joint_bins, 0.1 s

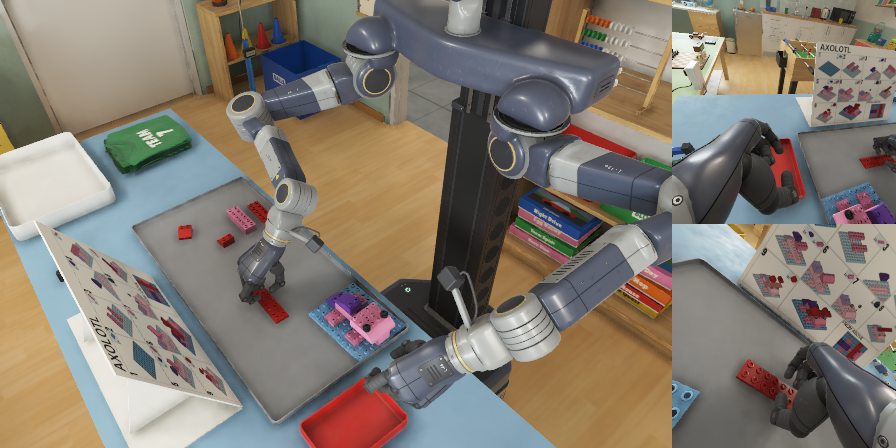R joints 26 74 -98 95 36 -75 80, 525 -52 801, 0 0 -100, 100 -3 0, 11, tips 17 29 107, 17 66 108, 6 44 74, -10 40 66, -21 39 60. L joints 79 98 -102 88 140 -42 4, 513 304 950, -4 -68 -73, -99 -5 10, 15, tips 17 -26 107, 17 -67 108, 6 -44 74, -10 -40 66, -22 -39 59. Torso joints 499. Base. Camera 831 625 1649, -45 -60 -67, -78 63 -4

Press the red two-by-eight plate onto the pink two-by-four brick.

128 126 127 127 126 129 128 31 128 128 128 128 128 128 128 128 128 128 128 128 128 128 128 128 128 128 128 128 128 128 40 128 128 128 128 128 128 128 128 128 128 128 128 128 128 128 128 128 128 128
